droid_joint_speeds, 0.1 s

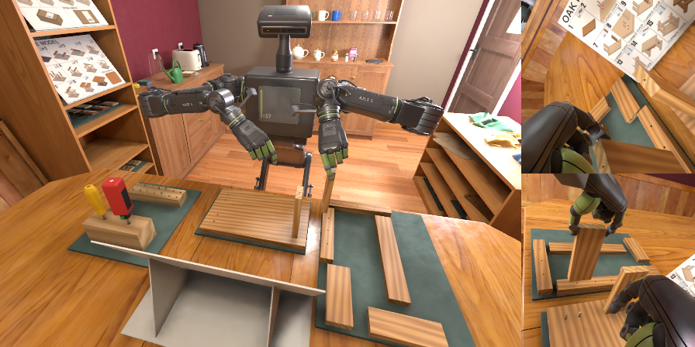R joints 90 42 -79 122 92 -55 35, 363 7 988, -24 25 -94, 60 79 6, 46, tips 15 5 121, 15 89 123, 6 43 74, -10 40 66, -22 39 59. L joints 92 51 -73 134 63 -111 68, 404 214 997, -1 29 -96, -100 -1 0, 36, tips 16 -11 124, 15 -81 125, 6 -45 63, -10 -43 56, -22 -42 51. Torso joints 348. Base. Camera 1055 164 1397, -81 -20 -56, -24 97 0

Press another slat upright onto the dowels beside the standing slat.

[-0.05, 0.16, 0.16, -0.10, 0.42, 0.01, -0.38, 0.53, 0.000, 0.000, 0.000, 0.000, 0.000, 0.000, 0.000, 0.000, 0.000, 0.000, 0.000, 0.000, 0.000, 0.000, 0.000, 0.48, -0.50, -0.57, 0.06, 0.26, 0.05, 0.75, 0.77, 0.000, 0.000, 0.000, 0.000, 0.000, 0.000, 0.000, 0.000, 0.000, 0.000, 0.000, 0.000, 0.000, 0.000, 0.000, -0.002, 0.000, 0.000, 0.00]
